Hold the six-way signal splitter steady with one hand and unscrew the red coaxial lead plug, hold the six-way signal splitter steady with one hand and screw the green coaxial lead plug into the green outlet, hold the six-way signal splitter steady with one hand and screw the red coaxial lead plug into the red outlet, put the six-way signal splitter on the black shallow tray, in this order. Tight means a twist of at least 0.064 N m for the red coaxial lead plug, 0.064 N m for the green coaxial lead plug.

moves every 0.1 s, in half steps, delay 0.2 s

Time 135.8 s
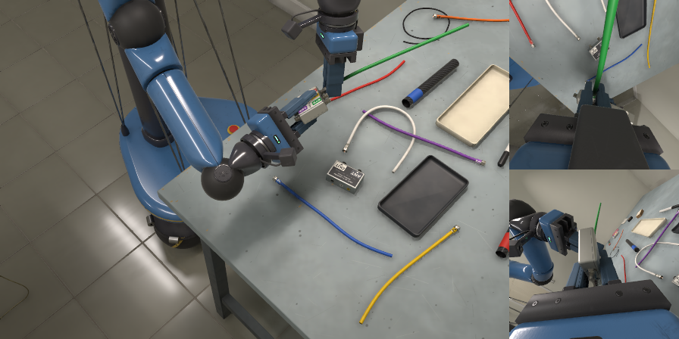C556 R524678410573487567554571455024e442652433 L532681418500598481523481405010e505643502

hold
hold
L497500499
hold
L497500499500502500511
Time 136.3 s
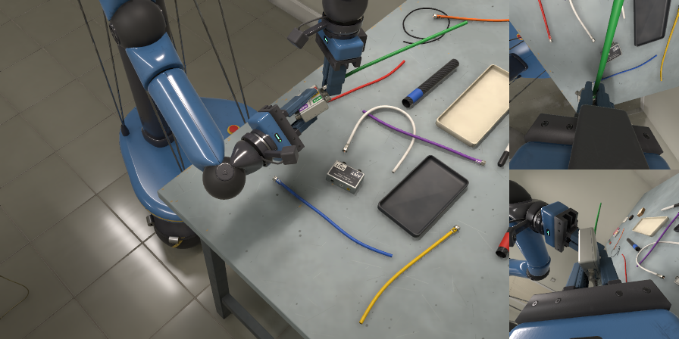C556 R525677411572488568554571455024e443652433 L532681419498599487528488405010e506641499

hold
hold
hold
hold
L501500497488506496500
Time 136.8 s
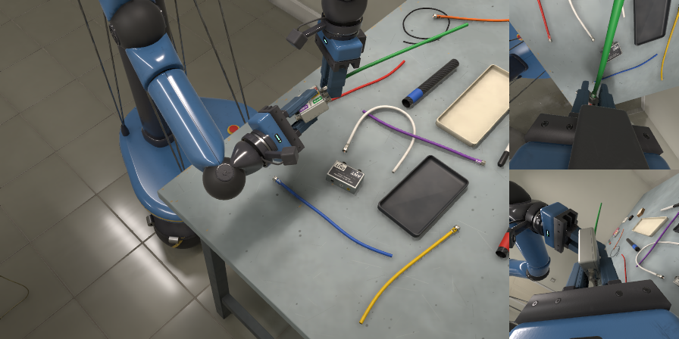C556 R525677411572488568554571455024e443652433 L532681419498599487527488404021e505641499

L501500494466518489500
L501500494444530480500
L503496493423540474500
L501492494416544471500
L498490494419542472500
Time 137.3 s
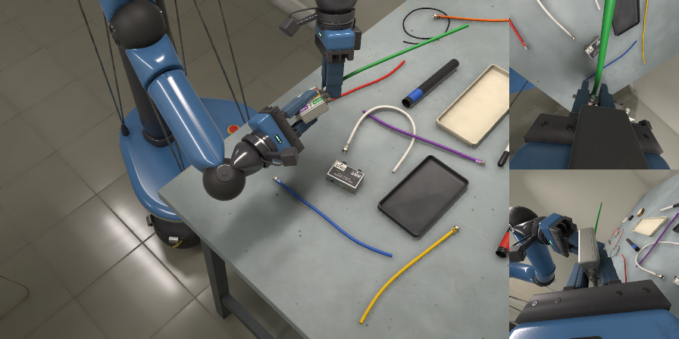C556 R525678410572488568554571455024e443652433 L532682417503590457508456410021e502650510

L497490492425538473500
L498492494437532477500
L501494497447526482500
L501496497451524484500
L500496500454524485500
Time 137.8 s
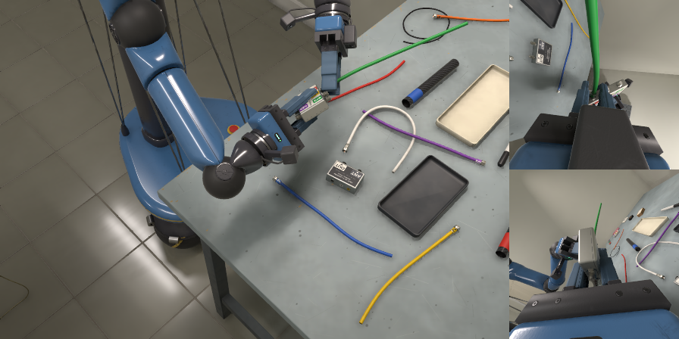C556 R525677411572488568554571455024e443652433 L531679416494542410467414462021e495662537

L498492501454524485500
L496492501453524483500
L496494501453524483500
L497490499454524485500
L498490501457522485500
